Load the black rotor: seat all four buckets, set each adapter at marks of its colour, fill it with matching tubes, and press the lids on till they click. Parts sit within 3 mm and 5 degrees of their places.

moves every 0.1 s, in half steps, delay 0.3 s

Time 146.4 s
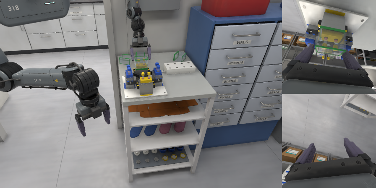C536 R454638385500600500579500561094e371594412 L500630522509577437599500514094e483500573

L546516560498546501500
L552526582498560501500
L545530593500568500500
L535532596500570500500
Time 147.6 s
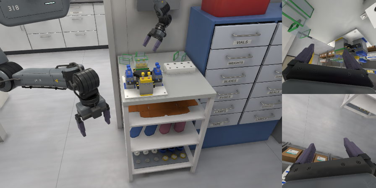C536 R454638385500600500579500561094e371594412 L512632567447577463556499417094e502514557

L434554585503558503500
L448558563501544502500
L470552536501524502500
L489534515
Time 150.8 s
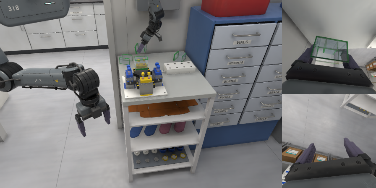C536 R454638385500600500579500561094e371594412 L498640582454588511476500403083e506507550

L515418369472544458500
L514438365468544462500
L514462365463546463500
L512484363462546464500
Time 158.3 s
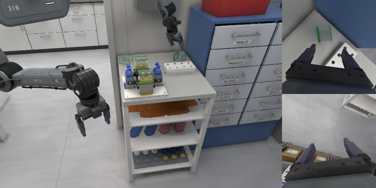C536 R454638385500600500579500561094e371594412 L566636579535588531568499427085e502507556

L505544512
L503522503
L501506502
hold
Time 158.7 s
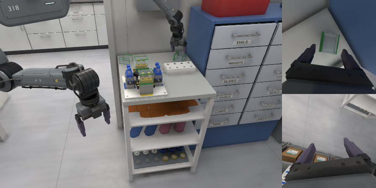C536 R454638385500600500579500561094e371594412 L572649589523591535584499445085e504530553

L499502498500498500500
hold
L500500500
L498506501
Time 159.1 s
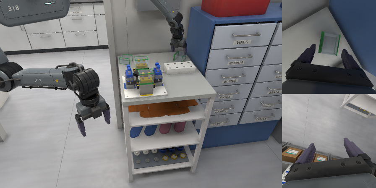C536 R454638385500600500579500561094e371594412 L572650589523591535584500446085e504533552

L498520501
L498538501
L499554498
L499556498
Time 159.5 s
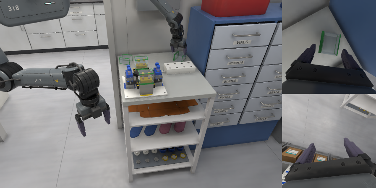C536 R454638385500600500579500561094e371594412 L572652589523591535584499446085e504534551

L499544498
L500528500502500499460
L501512502502500499460
L503502500500500500460
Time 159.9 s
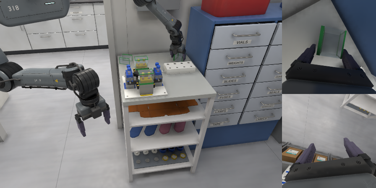C536 R454638385500600500579500561094e371594412 L571663589523591535584500446085e503547547

hold
L500500500500500500460
L497500500500500500490
L498492501500500500490
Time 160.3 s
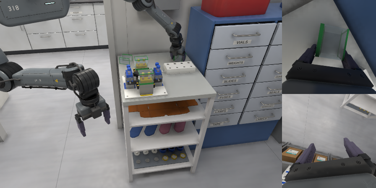C536 R454638385500600500579500561094e371594412 L572665589523591535584500446075e502552544

L500476500500500500490
L502454496500502500500
L500432484500508500500
L498434460500522500500
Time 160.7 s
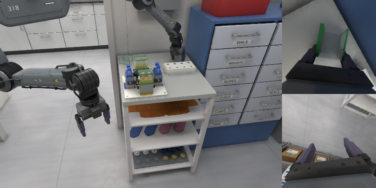C536 R454638385500600500579500561094e371594412 L571664589523591535584500446073e502551545

L495458426500538503500
L490484398500550503500
L491496384500558500500
L490500380499562498500
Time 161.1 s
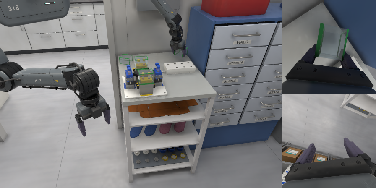C536 R454638386500600500579500561094e371594412 L571651583528590533577500436073e504532552

L488500381498562501500
L488500381498560501500
L489500378499560498500
L487500380500560500500
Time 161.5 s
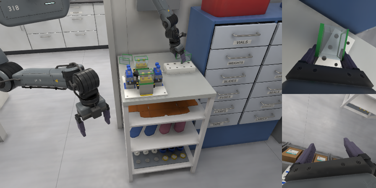C536 R454638385500600500579500561094e371594412 L569650557539590518541500409073e504522554

L485500381498560501500
L485502381498562501500
L484508380500562500500
L485520387500558500500
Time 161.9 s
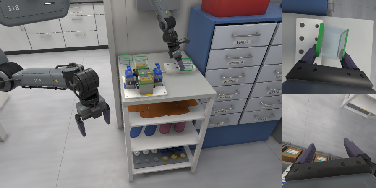C536 R454638385500600500579500561094e371594412 L566650530542591499495500400073e505521554

L487542401500550500500
L489552425499538498500
L492548460499520498500e505546475
L497532487500508500500e503526485
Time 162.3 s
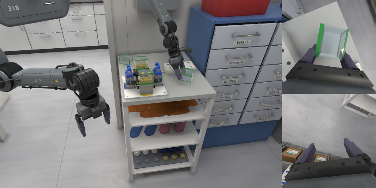C536 R454638385500600500579500561094e371594412 L563653504537591480452501412073e505527552

L503512497e500512494
L500504503
hold
hold
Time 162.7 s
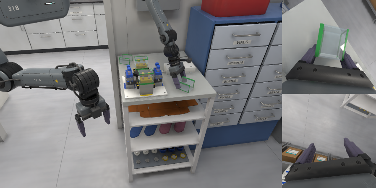C536 R454638385500600500579500561094e371594412 L561662496534591475440500420073e506538547

L500506500498498501500
L500512500498498501521
L500512500
L500512500
hold
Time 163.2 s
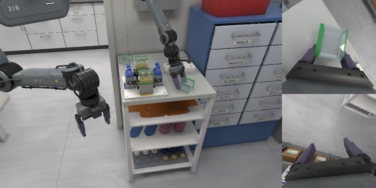C536 R454638385500600500579500561094e371594412 L561663496534591475440500420073e506539546

hold
hold
hold
hold
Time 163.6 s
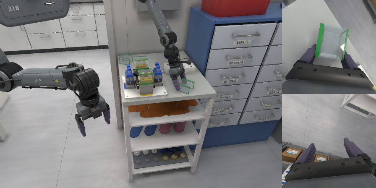C536 R454638385500600500579500561094e371594412 L562665496534591475440500420085e506541546

hold
L500478500
L500454500
L504428502
L501410502
L500402500
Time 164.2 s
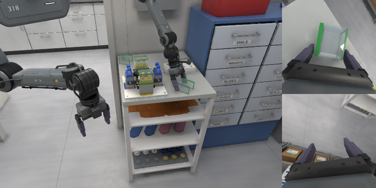C536 R454638385500600500579500561094e371594412 L561664496533591475440499420094e506540546

L502400499
L502402499
L500406500
L500424500
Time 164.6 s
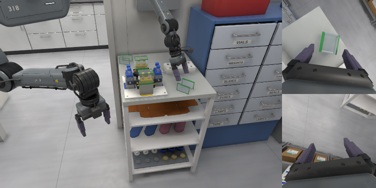C536 R454638385500600500579500561094e371594412 L561645496534591475441500420094e506524552

L500446500500500500500
L499472498
hold
hold
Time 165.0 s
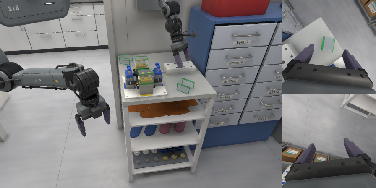C536 R454638385500600500579500561094e371594412 L561625497534591475441500420094e503509556

hold
L500500500 B502499496
B507496484
B514493467
